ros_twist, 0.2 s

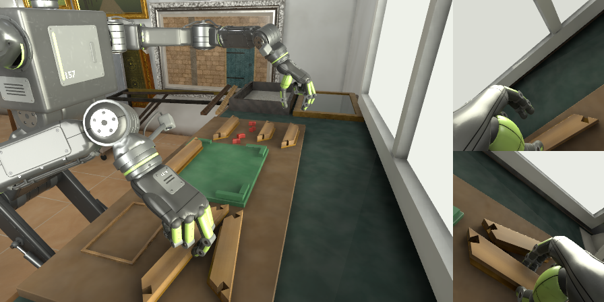R 552 -321 38, 0 1 -100, 99 -15 0, 28, tips 15 26 124, 23 68 125, 6 68 125, -10 40 64, -21 39 58. L 664 247 129, 0 0 -100, -100 2 0, 43, tips 15 -18 124, 23 -76 125, 6 -76 125, -10 -40 66, -22 -39 59. Base. Camera 728 -652 368, -28 87 -41, 95 31 0

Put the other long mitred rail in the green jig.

right_twist: {linear: {x: 0.000, y: 0.000, z: 0.024}, angular: {x: 0.00, y: 0.00, z: 0.00}}
right_gripper: {position: 0.012}
right_thumb: {thumb_x: 0.003, thumb_y: 0.034, thumb_z: -0.016}
right_index: {index_x: -0.002, index_y: -0.021, index_z: -0.006}
right_middle: {middle_x: 0.002, middle_y: -0.014, middle_z: -0.006}
right_ring: {ring_x: 0.000, ring_y: 0.000, ring_z: -0.009}
right_little: {little_x: 0.003, little_y: 0.000, little_z: -0.009}
left_twist: {linear: {x: 0.000, y: 0.000, z: 0.000}, angular: {x: 0.00, y: 0.00, z: 0.00}}
left_gripper: {position: 0.043}
left_thumb: {thumb_x: 0.000, thumb_y: 0.000, thumb_z: 0.000}
left_index: {index_x: 0.000, index_y: 0.000, index_z: 0.000}
left_middle: {middle_x: 0.000, middle_y: 0.000, middle_z: 0.000}
left_ring: {ring_x: 0.000, ring_y: 0.000, ring_z: 0.000}
left_little: {little_x: 0.000, little_y: 0.000, little_z: 0.000}
cmd_vel: {linear: {x: 0.000, y: 0.000}, angular: {z: 0.00}}
